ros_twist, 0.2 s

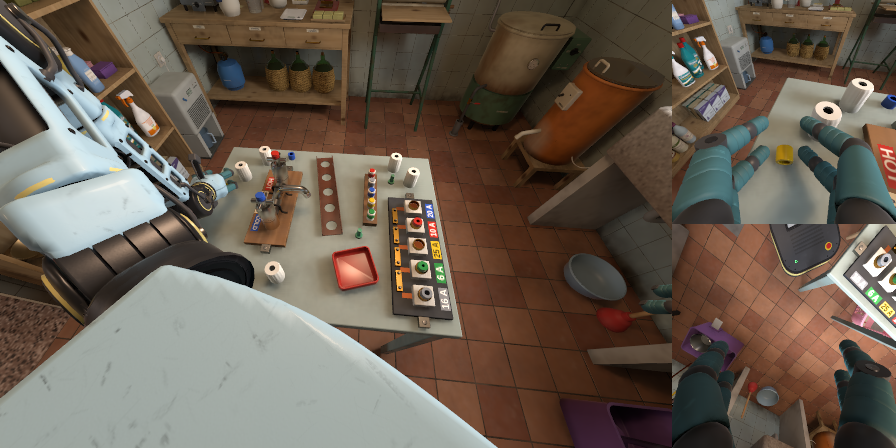R 388 -320 255, 0 0 -100, 38 93 0, 112, tips 19 -66 131, 19 66 131, -19 66 131, -19 -66 131. L 303 604 59, 61 63 -49, 72 -69 0, 32, tips 19 24 131, 19 -24 131, -19 -24 131, -19 24 131. Base. Head 35 57. Camera 109 41 548, 44 31 -84, 57 -82 0

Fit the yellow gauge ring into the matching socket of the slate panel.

right_twist: {linear: {x: 0.000, y: 0.000, z: 0.000}, angular: {x: 0.00, y: 0.00, z: 0.00}}
right_gripper: {position: 0.112}
right_thumb: {thumb_x: 0.000, thumb_y: 0.000, thumb_z: 0.000}
right_index: {index_x: 0.000, index_y: 0.000, index_z: 0.000}
right_middle: {middle_x: 0.000, middle_y: 0.000, middle_z: 0.000}
right_ring: {ring_x: 0.000, ring_y: 0.000, ring_z: 0.000}
left_twist: {linear: {x: 0.002, y: 0.009, z: 0.001}, angular: {x: 0.10, y: -0.11, z: 0.09}}
left_gripper: {position: 0.032}
left_thumb: {thumb_x: 0.000, thumb_y: 0.000, thumb_z: 0.000}
left_index: {index_x: 0.000, index_y: 0.000, index_z: 0.000}
left_middle: {middle_x: 0.000, middle_y: 0.000, middle_z: 0.000}
left_ring: {ring_x: 0.000, ring_y: 0.000, ring_z: 0.000}
cmd_vel: {linear: {x: 0.000, y: 0.000}, angular: {z: 0.00}}
head: {pan: 0.00, tilt: 0.00}
